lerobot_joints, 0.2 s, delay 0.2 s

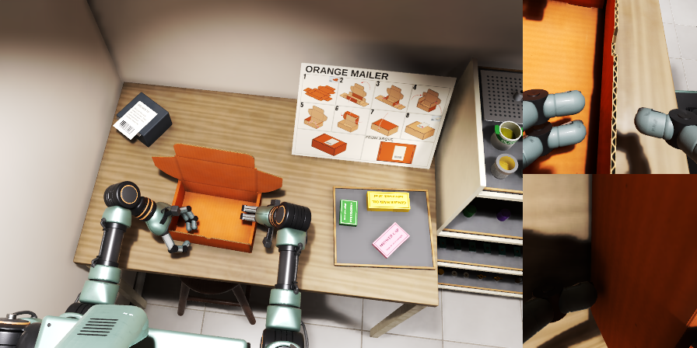R joints 10 -4 86 23 -78 -92, 543 -113 22, 29 44 -85, -8 90 43, 17, tips 0 -17 129, 12 17 131, -12 17 131. L joints 11 -3 85 42 -103 8, 448 53 59, -14 -69 -71, -99 6 14, 32, tips 0 25 130, 12 -24 130, -12 -24 130. Torso joints 780. Base. Camera 41 -193 1398, 42 5 -91, 12 -99 0
{"right_j1.pos": 10.2, "right_j2.pos": -3.6, "right_j3.pos": 85.8, "right_j4.pos": 22.9, "right_j5.pos": -78.2, "right_j6.pos": -91.7, "right_grip.pos": 14, "right_thumb_x.pos": 0.0, "right_thumb_y.pos": -17.3, "right_thumb_z.pos": 129.4, "right_index_x.pos": 11.5, "right_index_y.pos": 16.8, "right_index_z.pos": 130.9, "right_middle_x.pos": -11.5, "right_middle_y.pos": 17.0, "right_middle_z.pos": 130.9, "left_j1.pos": 11.3, "left_j2.pos": -3.5, "left_j3.pos": 85.2, "left_j4.pos": 41.6, "left_j5.pos": -102.6, "left_j6.pos": 7.7, "left_grip.pos": 26, "left_thumb_x.pos": 0.0, "left_thumb_y.pos": 25.4, "left_thumb_z.pos": 129.9, "left_index_x.pos": 11.5, "left_index_y.pos": -24.3, "left_index_z.pos": 130.4, "left_middle_x.pos": -11.5, "left_middle_y.pos": -23.7, "left_middle_z.pos": 130.1, "t1.pos": 779.8, "forward.pos": 0.0, "left.pos": 0.0, "turn_left.pos": 0.0}

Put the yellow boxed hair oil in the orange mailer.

{"right_j1.pos": 4.5, "right_j2.pos": -5.2, "right_j3.pos": 92.6, "right_j4.pos": 17.7, "right_j5.pos": -71.5, "right_j6.pos": -94.6, "right_grip.pos": 13, "right_thumb_x.pos": 0.0, "right_thumb_y.pos": -17.4, "right_thumb_z.pos": 129.3, "right_index_x.pos": 11.5, "right_index_y.pos": 16.8, "right_index_z.pos": 130.8, "right_middle_x.pos": -11.5, "right_middle_y.pos": 16.6, "right_middle_z.pos": 130.8, "left_j1.pos": 11.5, "left_j2.pos": -0.8, "left_j3.pos": 91.1, "left_j4.pos": 43.2, "left_j5.pos": -106.6, "left_j6.pos": 8.8, "left_grip.pos": 25, "left_thumb_x.pos": 0.0, "left_thumb_y.pos": 25.3, "left_thumb_z.pos": 129.9, "left_index_x.pos": 11.5, "left_index_y.pos": -24.4, "left_index_z.pos": 130.3, "left_middle_x.pos": -11.5, "left_middle_y.pos": -23.8, "left_middle_z.pos": 130.0, "t1.pos": 779.8, "forward.pos": 0.0, "left.pos": -0.1, "turn_left.pos": 0.0}
